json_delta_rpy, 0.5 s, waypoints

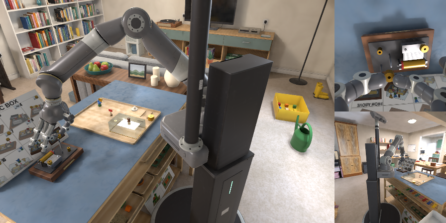R 376 571 946, 8 14 -99, -49 87 8, 10, tips 0 -19 158, 30 95 176, 0 14 161, -30 106 171. Base. Camera -539 561 1566, 72 -45 -54, -53 -85 0

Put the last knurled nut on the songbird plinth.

{"arm": {"position": {"x": -40.7, "y": 29.9, "z": -53.6}, "rotation": {"roll": -7.7, "pitch": 4.5, "yaw": 11.3}, "grip": 0.00, "thumb": {"thumb_x": 0.0, "thumb_y": 5.6, "thumb_z": -2.9}, "middle": {"middle_x": 0.0, "middle_y": -8.5, "middle_z": -4.4}, "ring": {"ring_x": 0.0, "ring_y": 1.9, "ring_z": -0.9}}}
